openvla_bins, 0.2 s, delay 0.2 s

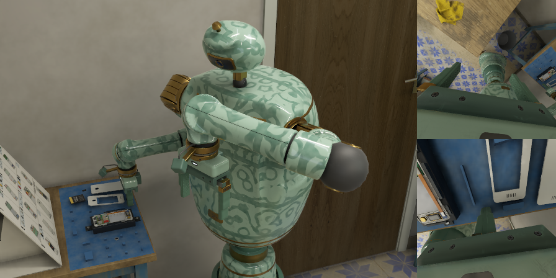R -285 229 1892, 0 89 45, -32 -43 84, 0. L -11 137 1138, 1 89 46, -69 -33 64, 110. Base. Camera 1074, -1 -89 -45

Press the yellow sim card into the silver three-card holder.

128 128 128 128 128 128 1 128 128 128 128 128 128 255 128 128 128
